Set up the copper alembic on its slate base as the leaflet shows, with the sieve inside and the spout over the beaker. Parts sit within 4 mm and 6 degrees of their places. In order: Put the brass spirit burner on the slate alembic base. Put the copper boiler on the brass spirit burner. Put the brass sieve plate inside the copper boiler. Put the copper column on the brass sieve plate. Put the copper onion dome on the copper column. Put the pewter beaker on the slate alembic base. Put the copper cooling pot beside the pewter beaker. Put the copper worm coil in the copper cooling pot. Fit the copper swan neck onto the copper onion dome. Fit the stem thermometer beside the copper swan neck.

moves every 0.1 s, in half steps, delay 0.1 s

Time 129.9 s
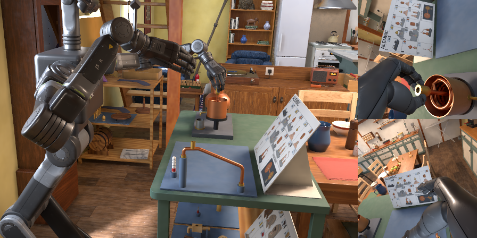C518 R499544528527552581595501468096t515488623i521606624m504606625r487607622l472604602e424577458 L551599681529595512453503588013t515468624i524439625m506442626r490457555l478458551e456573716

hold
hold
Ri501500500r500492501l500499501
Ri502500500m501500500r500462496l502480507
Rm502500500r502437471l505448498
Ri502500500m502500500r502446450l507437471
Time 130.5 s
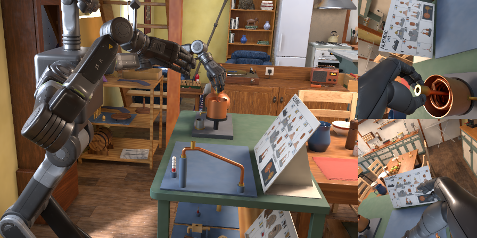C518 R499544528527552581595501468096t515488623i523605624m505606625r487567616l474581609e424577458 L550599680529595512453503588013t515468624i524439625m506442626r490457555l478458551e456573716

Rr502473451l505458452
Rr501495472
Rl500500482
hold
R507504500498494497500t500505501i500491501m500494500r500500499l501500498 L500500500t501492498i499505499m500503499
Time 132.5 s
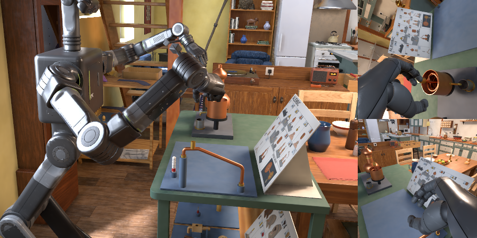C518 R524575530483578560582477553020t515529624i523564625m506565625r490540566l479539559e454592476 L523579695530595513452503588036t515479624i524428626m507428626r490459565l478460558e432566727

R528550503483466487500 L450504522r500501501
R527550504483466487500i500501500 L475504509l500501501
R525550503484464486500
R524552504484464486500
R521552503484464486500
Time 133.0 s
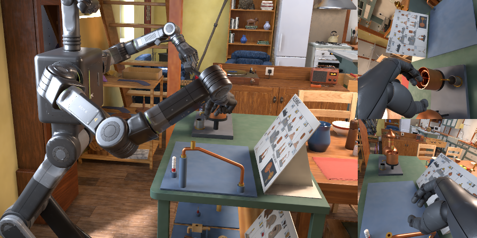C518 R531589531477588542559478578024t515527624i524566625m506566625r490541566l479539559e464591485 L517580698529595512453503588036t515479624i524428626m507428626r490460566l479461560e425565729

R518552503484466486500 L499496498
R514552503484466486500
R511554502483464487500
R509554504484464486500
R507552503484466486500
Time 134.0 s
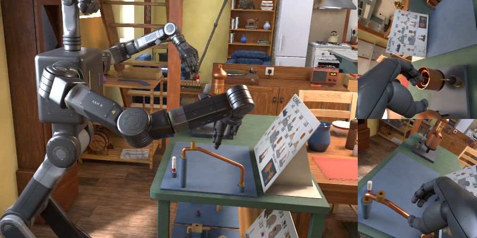C518 R536611531480597511512492599024t515527624i524566625m506566625r490541566l479539559e473588497 L517580698529595512453503588036t515479624i524428626m507428626r490460566l479461560e426565729

hold
hold
R496498498
R495496496
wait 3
R496510498
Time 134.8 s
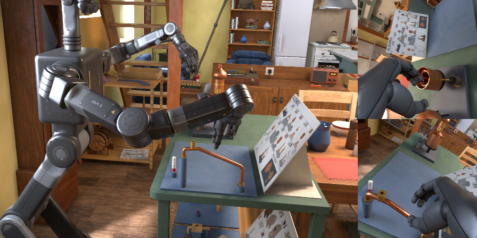C518 R535611531480597511512492599024t515527624i524566625m506566625r490541566l479539559e473588496 L517580698529595512453503588036t515479624i524428626m507428626r490460566l479461560e426565728

R494524499
R493538500
R494540499
R496536498
R496524498
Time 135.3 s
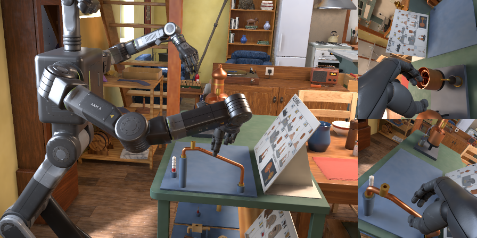C518 R535619531480597510512492599024t515527624i524566625m506566625r490541566l479539559e471593496 L517580698529595512453503588036t515479624i524428626m507428626r490460566l479461560e426565728

R497512499
hold
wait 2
Rt500505500i500495500m500495500
hold
Rt500505500i500495500m500495500
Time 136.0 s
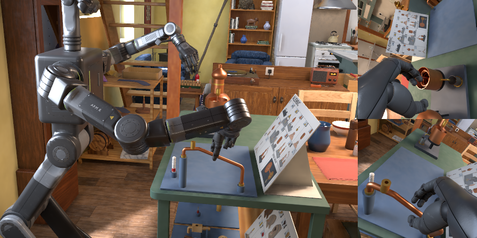C518 R535621531480597511512492599020t515529624i524564625m506564626r490541566l479539559e471594496 L517580698529595512453503588036t515479624i524428626m507428626r490460566l479461560e426565728

Rt500505500i500495500m500495500
Rt500504500i500495500m500495500
Rt500504500i500495500m500495500
Rt500501500i500499500m500499500
Rt500506498i499498499m500498498r500500499
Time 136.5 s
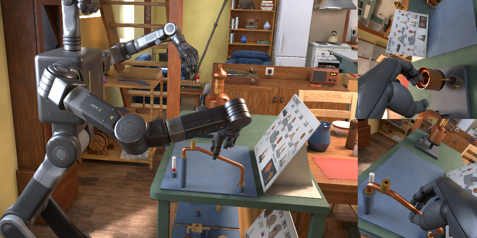C518 R535621531480597511512492599009t515534625i524558626m506558626r490541566l479539559e471594496 L517580698529595512453503588036t515479624i524428626m507428626r490460566l479461560e426565728

Rt501511496i499496498m500496497r500500497l500501498
Rt501513496i499495498m500495497l501500497
R498496497t501511496r500500497l501501497
R496492498i499494498m500494498r500500497l501501498
R496484498502502499500r500500497l500500498
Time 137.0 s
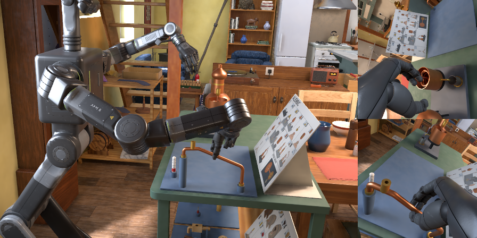C518 R535621531480597510512492599008t515535624i524558625m506558625r490541563l479540556e471593496 L517580698529595512453503588036t515479624i524428626m507428626r490460566l479461560e426565728

R497474499t501511497r500500497l500500498
R499462498500506500500
R498452501500510500500r500501497l500501498e500480488
R498444501500516500500
R499438506500522500500
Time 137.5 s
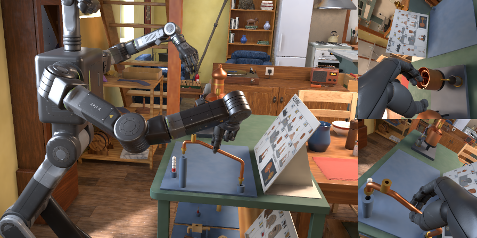C518 R535613532481597512518491598008t515535624i524558625m507558625r490541559l479540553e470590494 L517580698529595512453503588036t515479624i524428626m507428626r490460566l479461560e425565729

R499436510500528500500r500501498l500501498
R499438517500534500500
R500440522500538500500
R500440526502540499500r499501499
R502442529502540499500
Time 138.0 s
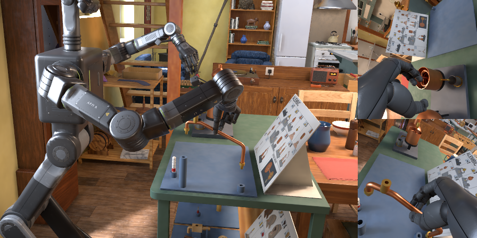C518 R535598536485598516544492589008t515535624i524558625m507558625r490542556l478541551e468589490 L517580698529595512453503588036t515479624i524428626m507428626r490460566l479461560e425565729

R503444534500540500500
R503446538500538500500
R502448541502538499500
R502450541502538499500
R502452541500538500500
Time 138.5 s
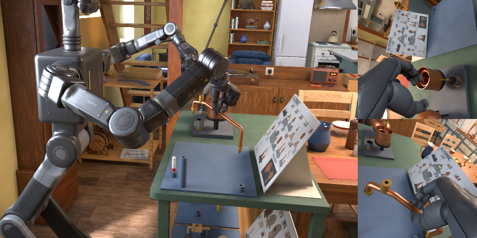C518 R537585546492597521571491570008t515535624i524558625m507558625r490543556l478542551e470585490 L517580698529595512453503588036t515479624i524428626m507428626r490460566l479461560e426565729

R503452543500538500500
R504452547500540500500
R504456547502540499500
R505458549502540499500
R503460550500538500500
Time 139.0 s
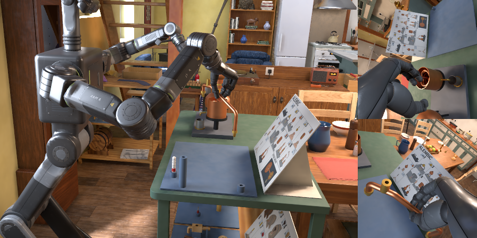C518 R539574558499597523590491542008t515535624i524558625m507558625r490543556l478542551e475579496 L517580698529595512453503588036t515479624i524428626m507428626r490460566l479461560e426565729

R504458552500538500500
R504462552500538500500
R505466553500540500500
R504470554500540500500
R504476554502540499500
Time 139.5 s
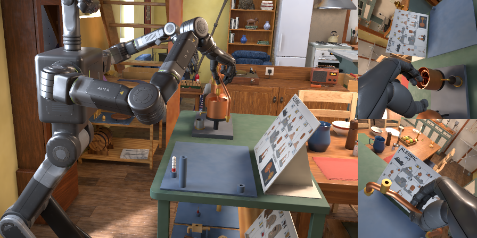C518 R541565571506597521599492509008t515535624i524558625m507558625r490543556l478542551e482570509 L517580698529595512453503588036t515479624i524428626m507428626r490460566l479461560e425565729

R503486550502536499500
R503492543500530500500e512468545
R501498532500524500500e507464529
R501500521500518500500e504474521
R498502511500510500500e502488515
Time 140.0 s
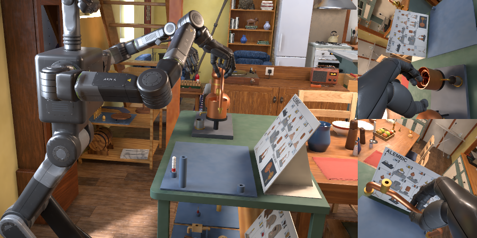C518 R543563583512597519598492482008t515535624i524558625m507558625r490543556l478542551e484562519 L517580698529595512453503588036t515479624i524428626m507428626r490460566l479461560e425565729

R498500504e500494504
hold
hold
hold
hold
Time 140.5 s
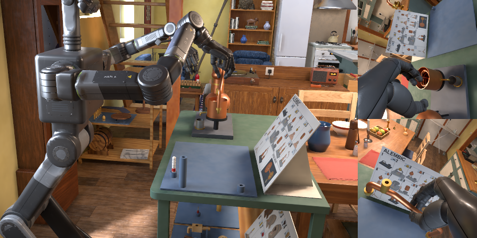C518 R543563584512597519597492479008t515535624i524558625m507558625r490543556l478542551e484561519 L517580698529595512453503588036t515479624i524428626m507428626r490460566l479461560e426565728

B500503500
B501509501
B502517502
B502523503
B502530504
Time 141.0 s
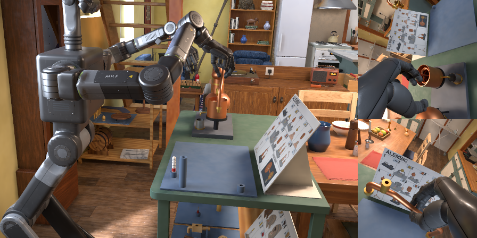C518 R544563590512597519598492480008t515535624i524558625m507558625r490543556l478542551e486561526 L517580704529595513452503588036t515479624i524428626m507428626r490460566l479461560e426565735

Rt502512496i499495498m499494497 B503536504
B504541505
B504546505
B504550506
B504553506
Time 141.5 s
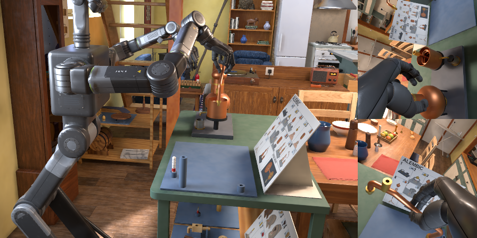C518 R547563615512597519598492482007t516535624i524558625m506557625r490543556l478542551e490561549 L518580729529595513451503587036t515479624i524428626m507428626r490460566l479461560e426565757

B504556507
B505559507
B505560507
B505560507
B505559507
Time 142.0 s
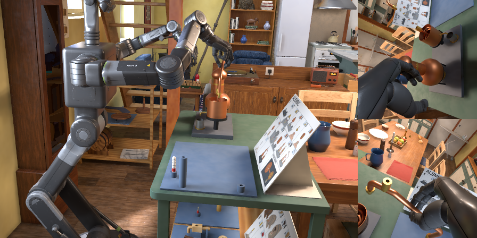C518 R550563650511597519598492484007t516535624i524558625m506557625r490543556l478542551e495561582 L519580763528595514448503586036t515479624i524428626m507428626r490460566l479461560e426565788

B505558507
B504557506
B504554506
B504551506
B504547506
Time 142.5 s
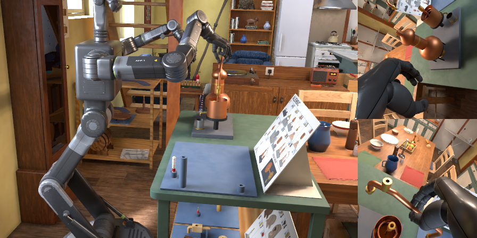C518 R553563682511597520599492487007t516535624i524558625m506557625r490543556l478542551e499562613 L518580794528595514446503584036t515479624i524428626m507428626r490460566l479461560e425565818

B504542505
B503537504
B502531503
B502524503
B502517502
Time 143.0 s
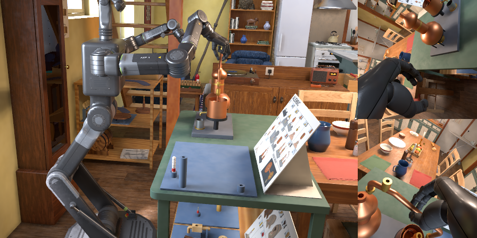C518 R554563703511597520599492488007t516535624i524558625m506557625r490543556l478542551e501562632 L518580815528595515445503584036t515479624i524428626m507428626r490460566l479461560e424565836

B501511501
hold
hold
Rt500511497m500495498
L497498499
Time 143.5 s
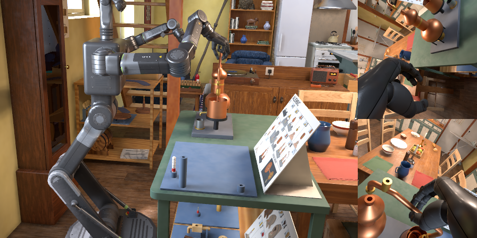C518 R554563705511597520599492488007t516535624i524558625m506557625r490543556l478542551e501562635 L518580816528595515445503583036t515479624i524428626m507428626r490460566l479461560e424565839

hold
hold
hold
hold
hold
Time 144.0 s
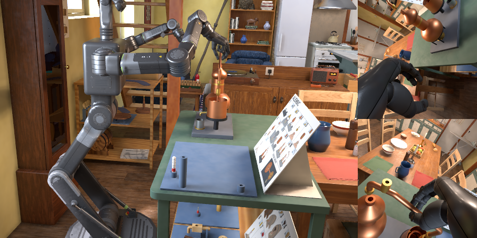C518 R554563706511597520599492488008t515535625i524558625m506558625r490543556l478542551e502561636 L518580817528595515445503583036t515479624i524428626m507428626r490460566l479461560e424565839

R497502495 L498496497
R498506497498500501500e500494496
R498510497497500502500e498486497
R500508496497500502500e497484492
R498508494497500502500
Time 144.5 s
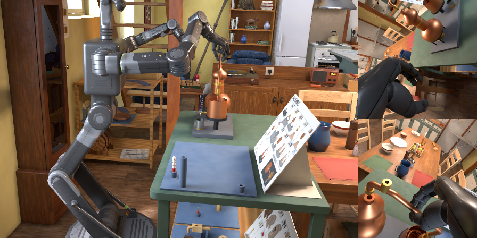C518 R554566705509598518599493488008t515535625i524558625m506558625r490543556l478542551e501560634 L518580817528595515445503583036t515479624i524428626m507428626r490460566l479461560e424565839

R497502495
hold
hold
hold
R499500498
R499504498499500503500
